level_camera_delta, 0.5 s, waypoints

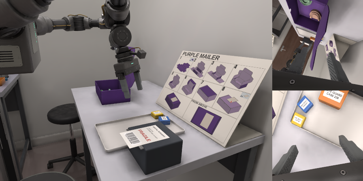R -9 203 655, 25 97 -7, -47 5 -88, 91. L -99 88 1140, 19 57 -80, 93 16 33, 44. Base. Camera 330, 0 29 96, 100 0 0

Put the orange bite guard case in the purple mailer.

R571531399504566512500 L500500500
